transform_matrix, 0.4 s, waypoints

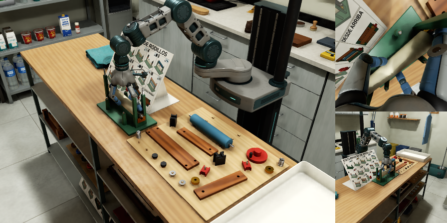R 630 -143 84, 0 0 -100, 100 2 0, 37, tips 0 -26 156, 126 0 136, 0 30 158, -122 0 140. Base. Camera 1209 986 875, -48 -67 -56, -81 59 0
matrix: -0.016 1.000 0.002 0.630 1.000 0.016 -0.005 -0.143 -0.005 0.002 -1.000 0.084; gripper: 0.037; thumb: 0.000 -0.026 0.156; index: 0.126 0.000 0.136; middle: 0.000 0.030 0.158; ring: -0.122 0.000 0.140
base: 0.000 0.000 0.000

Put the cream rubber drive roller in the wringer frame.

matrix: -0.016 1.000 0.007 0.630 1.000 0.016 -0.003 -0.143 -0.003 0.007 -1.000 0.079; gripper: 0.022; thumb: 0.000 -0.005 0.145; middle: 0.000 0.000 0.143; ring: -0.115 0.000 0.145
base: 0.000 0.000 -0.001
